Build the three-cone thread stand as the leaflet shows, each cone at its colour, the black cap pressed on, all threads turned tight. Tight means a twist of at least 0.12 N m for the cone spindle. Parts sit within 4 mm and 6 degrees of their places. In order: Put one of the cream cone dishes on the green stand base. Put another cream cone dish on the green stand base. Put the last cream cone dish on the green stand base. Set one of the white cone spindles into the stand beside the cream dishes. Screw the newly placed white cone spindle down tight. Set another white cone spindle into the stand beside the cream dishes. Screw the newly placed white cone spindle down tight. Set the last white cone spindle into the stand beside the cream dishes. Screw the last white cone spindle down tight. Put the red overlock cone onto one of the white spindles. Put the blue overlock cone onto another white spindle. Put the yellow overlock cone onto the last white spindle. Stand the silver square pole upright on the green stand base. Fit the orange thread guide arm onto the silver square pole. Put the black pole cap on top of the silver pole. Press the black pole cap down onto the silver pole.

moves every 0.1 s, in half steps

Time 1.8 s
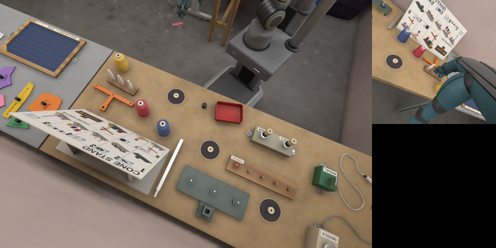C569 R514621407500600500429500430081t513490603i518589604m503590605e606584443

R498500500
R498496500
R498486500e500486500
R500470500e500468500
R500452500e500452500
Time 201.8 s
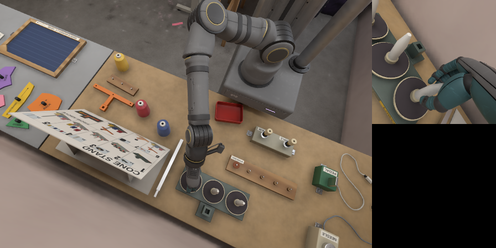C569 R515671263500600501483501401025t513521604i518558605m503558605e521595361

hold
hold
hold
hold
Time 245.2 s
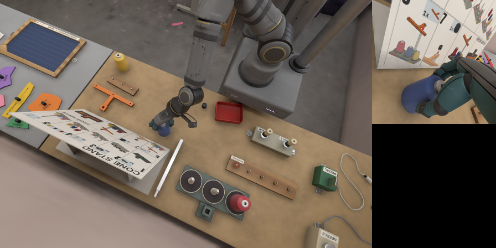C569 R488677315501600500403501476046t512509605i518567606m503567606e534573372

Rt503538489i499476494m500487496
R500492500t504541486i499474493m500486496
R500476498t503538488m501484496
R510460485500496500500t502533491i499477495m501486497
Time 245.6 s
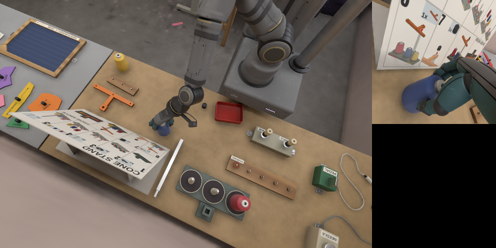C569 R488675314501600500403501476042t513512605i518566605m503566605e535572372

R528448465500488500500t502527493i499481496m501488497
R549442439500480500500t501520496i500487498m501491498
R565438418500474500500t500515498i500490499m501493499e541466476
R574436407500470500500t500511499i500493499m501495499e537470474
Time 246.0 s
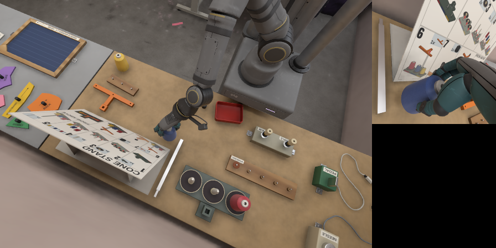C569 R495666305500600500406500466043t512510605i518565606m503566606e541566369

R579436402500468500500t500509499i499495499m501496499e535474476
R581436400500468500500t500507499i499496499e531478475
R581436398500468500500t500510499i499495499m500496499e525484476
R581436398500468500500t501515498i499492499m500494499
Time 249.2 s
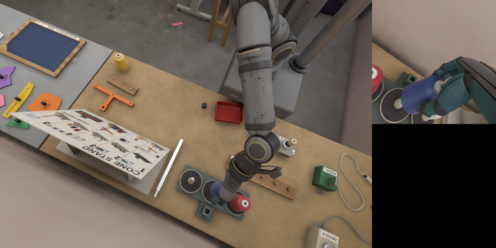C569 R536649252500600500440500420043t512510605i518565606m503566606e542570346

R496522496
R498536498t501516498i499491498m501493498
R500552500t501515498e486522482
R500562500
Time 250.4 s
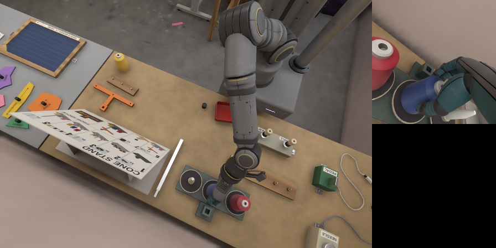C569 R536670252501600500440500420043t512510605i518565605m503566605e537578339

hold
Rt501515498i499491499m501494499
R498500500500498500500t500505500i500497500m500498500
Rt500499500i500501500m500501500
R498494502t500499500i500501500m500501500
R500474502t500498500i500502500m500502500
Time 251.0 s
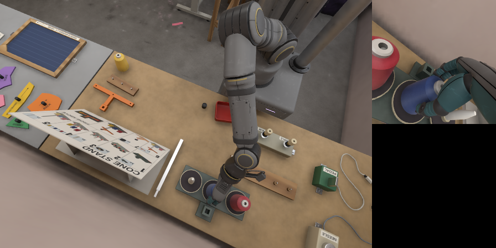C569 R536670252501600500441500419046t512508605i518567605m503567606e537578339

R500450502500502500500t500498500i500502500m500502500
R497426506t500495500i500506500m500506500e515466530
R490416515500506500500t500491500i500511500m500511500e516460542
R467430545500512500500t500494500
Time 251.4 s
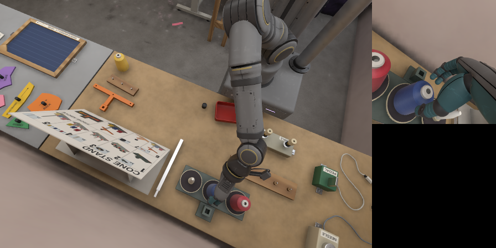C569 R536660253501600499440500420057t512503605i518572606m503573606e539574343

R446452577500522500500
R429478599500528500500
R422492610502532500500
R420500614502532500500t501500500
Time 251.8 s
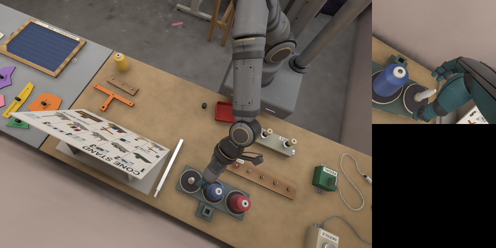C569 R526654266501600499430500429066t512500605i518578605m503579606e543566354

R417504616502532500500
R417506618500532500500e532472556
R417504616500532500500
R417504616500532500500
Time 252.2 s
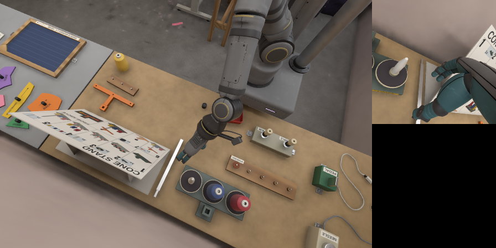C569 R513655285501600499418500443066t513500605i518578605m503579606e549560363

R417504616502532500500
R419506616502532500500
R419504616502532500500
R419504616500534500500
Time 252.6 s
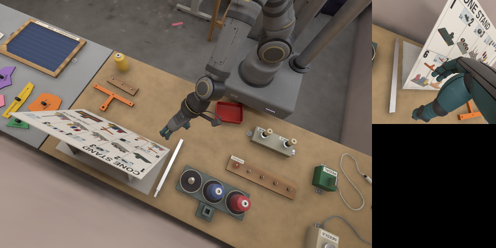C569 R500656304500600499409500458066t513500605i518578605m503579606e554558369

R418504614500534500500e503500530
R418504614500532500500e494506534
R417504616502532500500e488510535
R417504616502532500500
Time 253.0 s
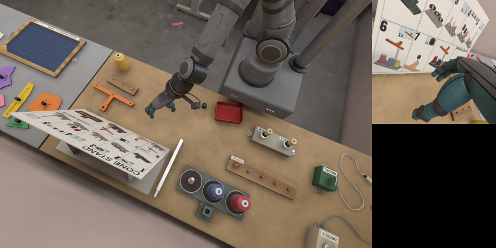C569 R486656323501600499403500475066t513500605i518578605m503579606e554558374

R417504616502532502500
R418504614500532502500
R418504614500532502500
R417504616500532500500
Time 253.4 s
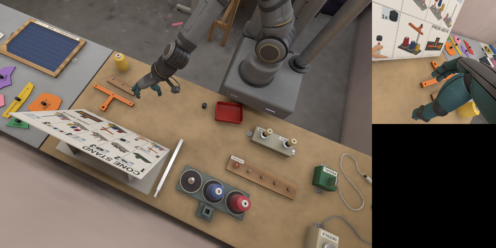C569 R473657342500600499400500493066t513500605i518578605m503579606e551561379

R417504616502532500500
R419504616502534500500e467534543
R419504616502534500500
R419504616500534500500
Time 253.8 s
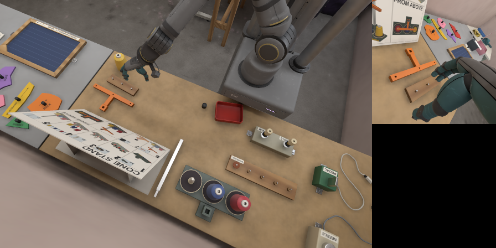C569 R460658360500600499401500512066t513500605i518578605m503579606e545566386

R418504614500532500500
R418504614500532500500
R420504614502532502500
R422504612502532502500
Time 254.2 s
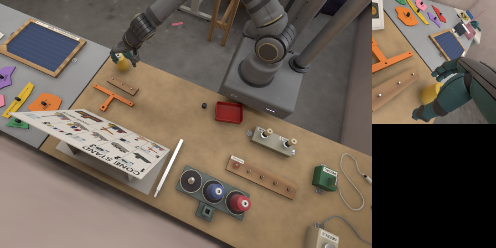C569 R447658379500600499404501529066t513500605i518578605m503579606e539574392

R427506605502530502500
R441518582502524500500
R460528556502516500500
R479524528
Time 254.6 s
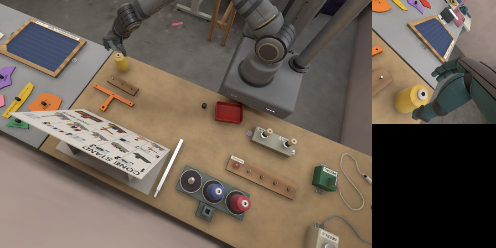C569 R436661394500600499410500543066t513500605i518578605m503579606e533583395

R491514511
hold
hold
hold
R500500498
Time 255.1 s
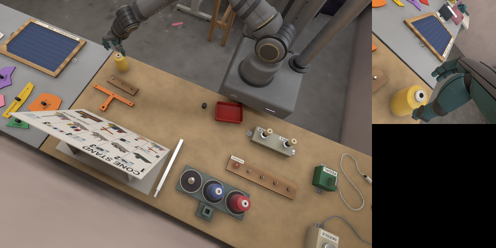C569 R435663396500600500410500544066t513500605i518578605m503579606e532585395

hold
hold
R500500496
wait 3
R502520500
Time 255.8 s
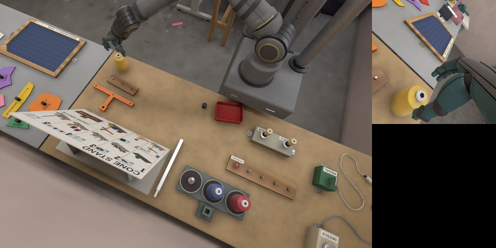C569 R435663395500600500410500544066t513500605i518578605m503579606e532585395

R502542500
R502562500
R502566500
R502558500
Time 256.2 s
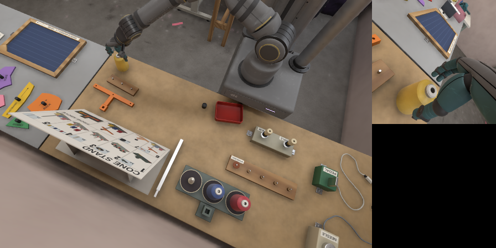C569 R436672396500600500410500544066t513500605i518578605m503579606e530588394

R502544498
R500528498
hold
hold
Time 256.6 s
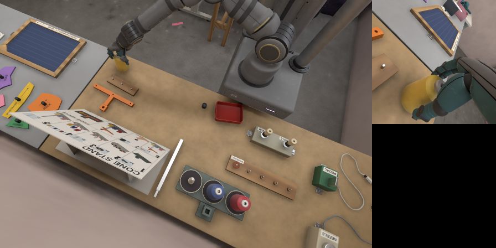C569 R436677396500600500410500544066t513500605i518578605m503579606e528591394

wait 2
Rt500502500i499497500m500498500
Rt500508500i499492500m500492500
Rt500511500i500488500m500488500
Rt500511500i500489500m500488500
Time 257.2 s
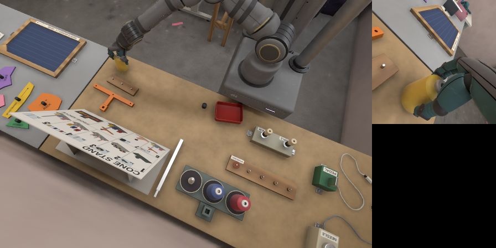C569 R436677396500600500410500544053t513506605i518571605m503572606e528591394

Rt500503500i500498500m500499500
Rt501516498i500490499m500496499
Rt502533492i499480496m500491497
Rt504542485i499472492m501486496
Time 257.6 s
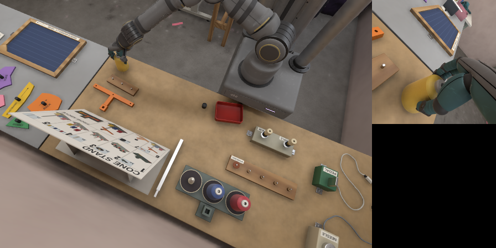C569 R436677396500600500410500544043t513512605i518567605m503568605e528591394

R500496498t503538487i499474493
R500484498t503536487i499473492m501484496
R503466494t502530491i499478495m500487497
R512446479500494500500t502523494i500482496m500490498
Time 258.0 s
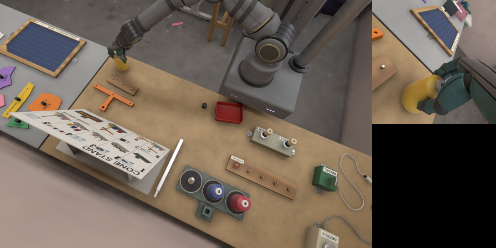C569 R436675396500600500410500544042t513513605i517567605m503567605e529590394

R525432456500490500500t501517497i500487498m500493499
R544438426500482500500t500512498i500490499m501494499
R559452402500476500500t500510499i499493499m501496499
R570464387500470500500t500508499i500494499
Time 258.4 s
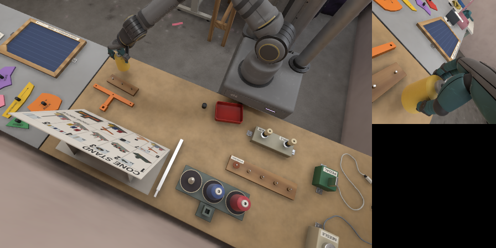C569 R440666388499600500408499538043t513511604i518566605m503567605e534580392

R573472379500468498500t500509499i500493499
R575474377500468498500t501515498i500490499m500495499e539446472
R576474375498468498500t502523496i499486498m500492499
R575474377498468500500t502527494i499484497m500491498
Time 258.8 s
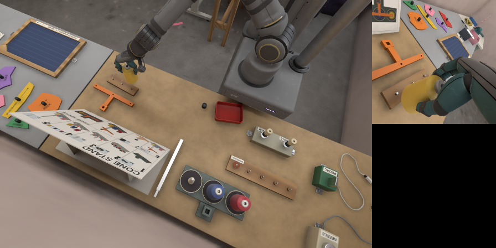C569 R453661367500600500402500519043t513511604i518566605m503567605e540570387

R575474377500468500500i499484497
R573474377500468500500t502524495m500492498
R574474375500468498500t502523495i499485497
R573474377500468498500t502521497i499487498m500493499
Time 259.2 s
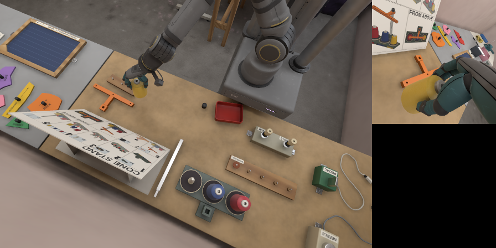C569 R465657347499600500400499502042t513511604i518566605m503567605e546564381

R575474377500468498500t501518497i499488498
R575474377500468500500t501517497i499489498m501494499e525480470
R575474377500468500500t501515498i500490499m501495499
R573474377500468500500t500514498i500491499
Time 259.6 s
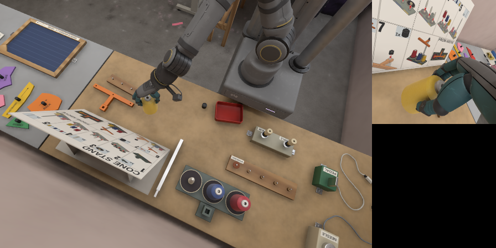C569 R477653327499600500401499484043t513511605i518566605m503567605e551560376

R573472379500468500500t500515498i500490499
R573474377498470498500t501517497i499489498m500494499
R573474377498470498500
R573474377498468498500t501518497
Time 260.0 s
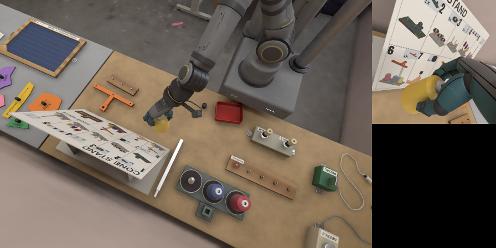C569 R489648307500600500406500467043t513511604i518566605m503567605e552559371

R573474377500468500500i499488498
R573472379500468500500t501520497m501493499
R573472379500468500500i500487498
R573472379500468500500
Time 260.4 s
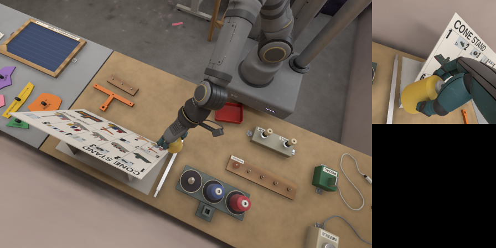C569 R499645290500600500412500453043t513511604i517566605m503567606e550560366

R573476379500468500500
R571488381500470500500
R566504392500472500500t501518497i499488498
R549526421498480500500
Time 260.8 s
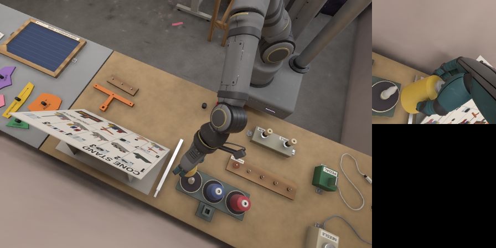C569 R512642268500600500423500437043t513511605i518566605m504567606e544564358

R529540453498488500500
R512536479
hold
R500508498t501517497i499489498m500494498
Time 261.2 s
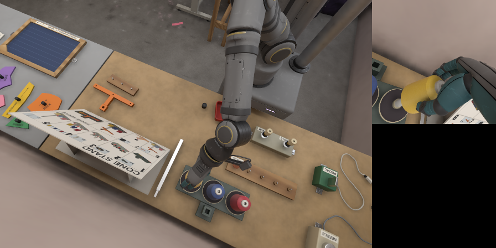C569 R516647262500600500426500433043t513511605i518566605m504567606e542567353

hold
hold
Rt502519497m500494499
Rt502521497i499487498
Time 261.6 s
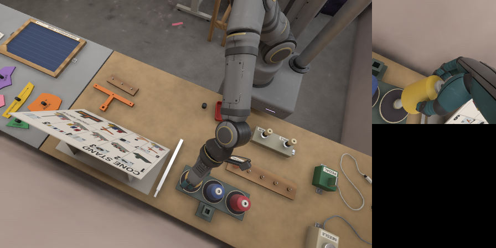C569 R516648262500600500426500433043t513511604i518566605m503567605e542567353

Rt502521496m500493499
R498498502
hold
Rt501520497
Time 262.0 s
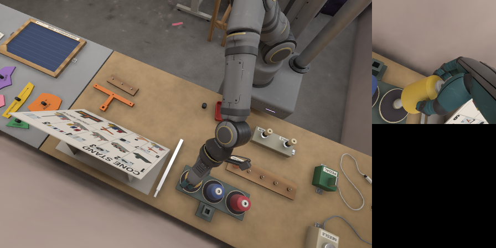C569 R516647262500600499426500433042t514511604i518566605m503567606e542567353

hold
Rt500518497i500488498m501494499
Rt500517497
Ri500489499
R500502500t500516498
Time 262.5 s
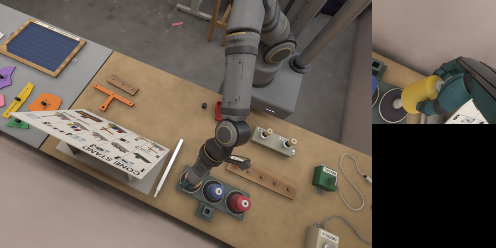C569 R516647263500600500426500433043t513511605i518566605m503567606e542567353

R498506498502500500500
R498512496
R498516496
R498522498
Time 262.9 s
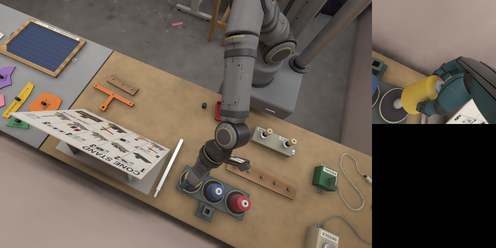C569 R515649262500600500426500433043t513511605i518566606m504567606e541568352

R500528500
R500538500
R500548500
R500556500t502517498i499490498e482524482
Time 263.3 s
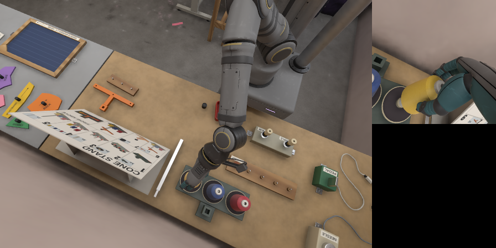C569 R515654262500600500426500433043t513511605i518566606m504567606e540570350

R500560500e480528482
R500560500
R500558500
R500550500t501518497i499489498
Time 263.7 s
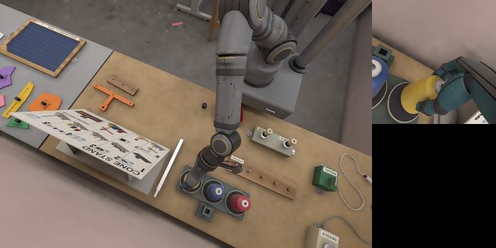C569 R516665262500600500426500433043t513511605i518566605m504567606e537574347

R500538500
R500522500
hold
hold
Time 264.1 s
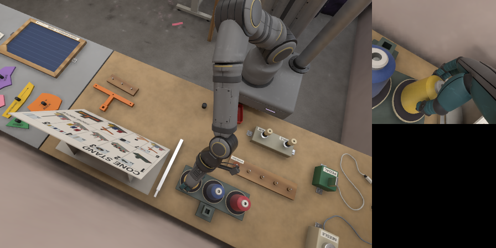C569 R516669262500600500426500433043t513511605i518566605m503567606e535577345

hold
R500500500t501514498i500491499m500495499
R500500500500498500500t500505500i500497500m500498500
Rt500499500i500501500m500501500
R498494500t500499500i500501500m500502500
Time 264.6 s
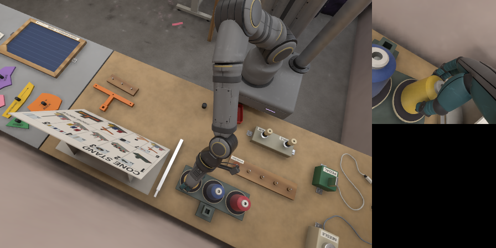C569 R516670262500600500427500432045t513510605i518567606m503567606e535577345

R498476500t500498500i500502500m500502500
R498450500500502500500t500498500i500502500m500503500
R500426504500504500500t500495500i500506500m500505500
R497418510500510500500t500492500i500509500m500509500
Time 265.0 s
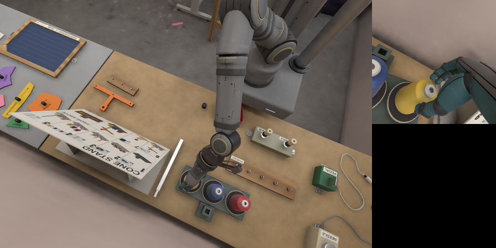C569 R515662262500600500426500433053t513506605i518571606m503572606e537573347

R493440523500520500500
R488474539500534498500t500496500
R485504549498542498500e511486509
R482522552498548498500
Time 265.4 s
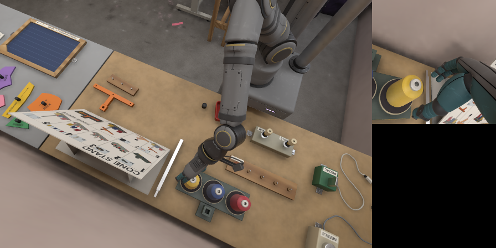C569 R514657267500600500417500445064t513501605i518577606m503578606e541568350

R482528554498548500500
R484532555498548500500
R484532555498548500500
R484532555496550500500
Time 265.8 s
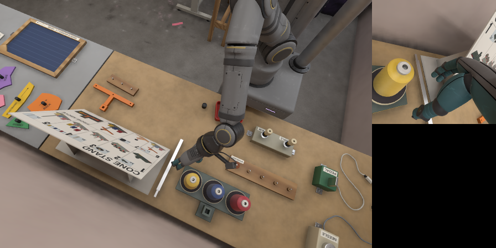C569 R511662277501600498404500472064t513501605i518577606m503578606e542568350

R482532554496550500500
R484532553498548500500
R484532555498548500500
R484532555498548500500
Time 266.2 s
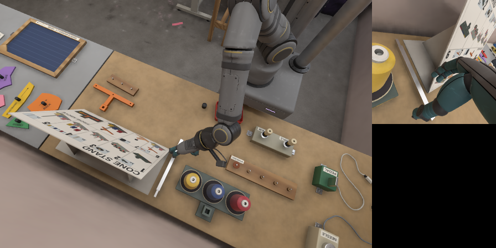C569 R509668286500600496400500499064t513501605i518577606m503578606e541569349

R484532555498548500500
R484532553498548500500
R484532553498548500500e482518498
R485530551498546502500
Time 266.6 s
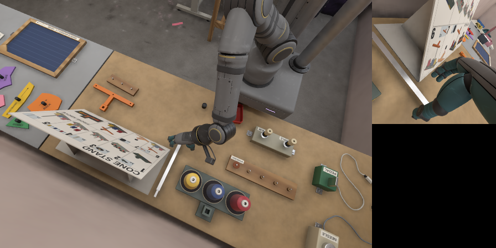C569 R506672293499600495403500523064t513501605i518577606m503578606e540571348

R487524543498540502500
R490520533498530502500
R494512519
R497506510500508500500
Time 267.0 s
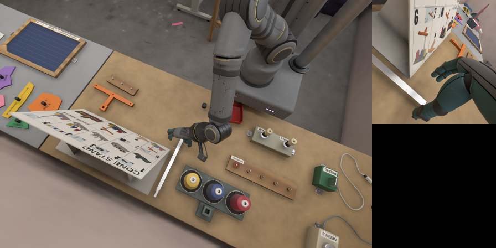C569 R504676299497600494409500541064t513501605i518577606m503578606e538573348

hold
hold
hold
R500516498t499504500i500496500m500495500
R500534498500502500500t499509500i500490500m500489500
